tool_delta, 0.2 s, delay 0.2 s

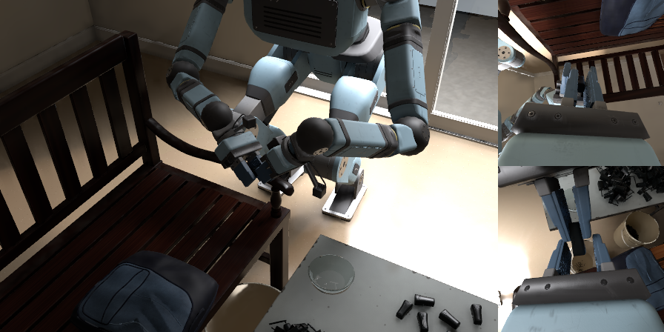R -17 787 942, 51 52 -68, -68 -25 -69, 38. L 9 765 924, -57 77 27, -67 -25 -70, 14. Camera 1131, -3 63 78, 100 4 0

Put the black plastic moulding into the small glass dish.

R500500466500500500500 L563495474485506468493
